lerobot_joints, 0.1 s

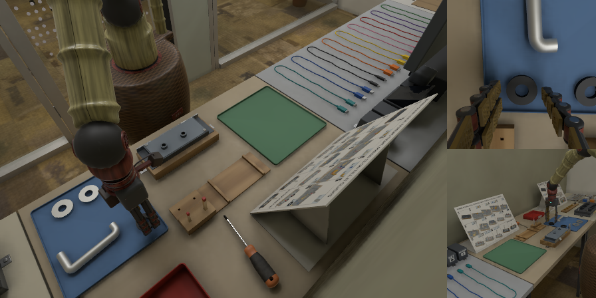R joints 42 13 53 66 0 48 57, 484 -408 861, 0 0 -100, -99 16 0, 56. Torso joints 185. Base. Camera 826 -517 1479, -39 50 -77, 80 60 -1
{"j1.pos": 42.1, "j2.pos": 13.3, "j3.pos": 52.6, "j4.pos": 66.2, "j5.pos": 0.1, "j6.pos": 47.9, "j7.pos": 57.0, "grip.pos": 43, "t1.pos": 184.9, "forward.pos": 0.0, "left.pos": 0.0, "turn_left.pos": 0.0}

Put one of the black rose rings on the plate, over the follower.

{"j1.pos": 42.1, "j2.pos": 14.0, "j3.pos": 53.0, "j4.pos": 66.0, "j5.pos": 0.1, "j6.pos": 46.8, "j7.pos": 56.9, "grip.pos": 43, "t1.pos": 184.9, "forward.pos": -0.1, "left.pos": 0.0, "turn_left.pos": 0.0}
